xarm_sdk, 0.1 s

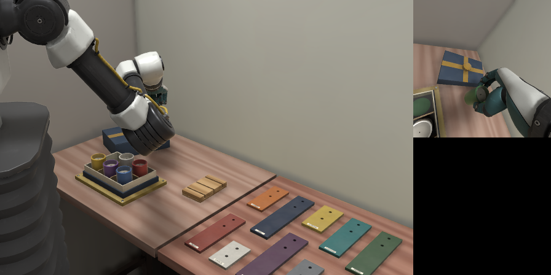R 455 -410 159, 1 0 -100, 99 -15 1, 38, tips 15 20 124, 24 72 125, 6 73 125, -9 40 58, -21 40 52. Base. Camera -1008 -323 758, 89 -16 -42, -18 -98 0
arm.set_servo_cartesian([454.9, -409.5, 159.1, 179.7, 0.2, 81.5])
arm.set_gripper_position(338)
arm.move_thumb(15.0, 19.5, 124.4)
arm.move_index(24.3, 72.3, 125.4)
arm.move_middle(6.1, 73.0, 125.4)
arm.move_ring(-9.4, 40.3, 57.7)
arm.move_little(-21.3, 39.9, 52.3)
base.move(0.0, 0.0, 0.0)

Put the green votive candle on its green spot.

arm.set_servo_cartesian([433.5, -355.9, 158.8, 179.8, 0.0, 81.6])
arm.set_gripper_position(205)
arm.move_thumb(15.6, 32.9, 121.4)
arm.move_index(23.4, 65.9, 124.3)
arm.move_middle(6.1, 65.8, 123.9)
arm.move_ring(-10.4, 41.3, 56.7)
arm.move_little(-21.0, 40.1, 52.0)
base.move(0.0, 0.1, 0.0)
